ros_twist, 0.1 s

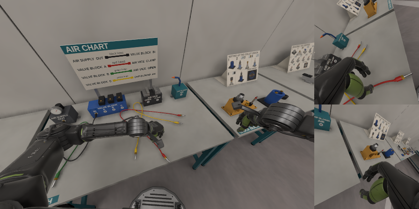R 406 -378 203, 1 0 -100, 86 -51 1, 28, tips 15 25 124, 24 68 125, 6 68 125, -10 40 66, -21 39 60. L 385 20 91, -4 3 -100, -79 61 5, 28, tips 15 -26 124, 23 -68 125, 6 -68 126, -10 -41 66, -21 -39 59. Base. Camera 103 1 629, 71 4 -70, 5 -100 0

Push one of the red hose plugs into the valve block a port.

right_twist: {linear: {x: 0.000, y: 0.000, z: 0.000}, angular: {x: 0.00, y: 0.00, z: 0.00}}
right_gripper: {position: 0.028}
right_thumb: {thumb_x: 0.000, thumb_y: 0.000, thumb_z: 0.000}
right_index: {index_x: 0.000, index_y: 0.000, index_z: 0.000}
right_middle: {middle_x: 0.000, middle_y: 0.000, middle_z: 0.000}
right_ring: {ring_x: 0.000, ring_y: 0.000, ring_z: 0.000}
right_little: {little_x: 0.000, little_y: 0.000, little_z: 0.000}
left_twist: {linear: {x: 0.000, y: 0.000, z: 0.000}, angular: {x: 0.00, y: 0.00, z: 0.00}}
left_gripper: {position: 0.028}
left_thumb: {thumb_x: 0.000, thumb_y: 0.000, thumb_z: 0.000}
left_index: {index_x: 0.000, index_y: 0.000, index_z: 0.000}
left_middle: {middle_x: 0.000, middle_y: 0.000, middle_z: 0.000}
left_ring: {ring_x: 0.000, ring_y: 0.000, ring_z: 0.000}
left_little: {little_x: 0.000, little_y: 0.000, little_z: 0.000}
cmd_vel: {linear: {x: -0.026, y: -0.053}, angular: {z: -0.33}}
